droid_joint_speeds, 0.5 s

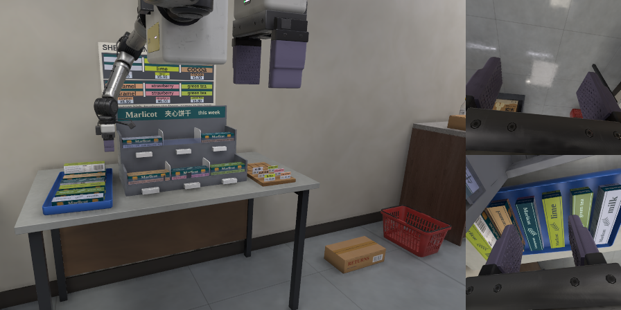R joints 40 80 -102 115 44 -42 58, 222 -438 200, 0 0 -100, 1 100 0, 58. L joints 91 33 91 124 90 88 23, 48 623 525, 0 0 -100, 0 -100 0, 94. Torso joints 627. Base. Camera 245 996 529, -37 -89 -25, -92 38 3

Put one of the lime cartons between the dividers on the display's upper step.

[0.14, -0.05, 0.10, -0.71, 0.92, 0.15, -1.05, 0.38, 0.00, 0.00, 0.00, 0.00, 0.00, 0.00, 0.00, 0.00, 0.000, 0.000, 0.000, 0.000]
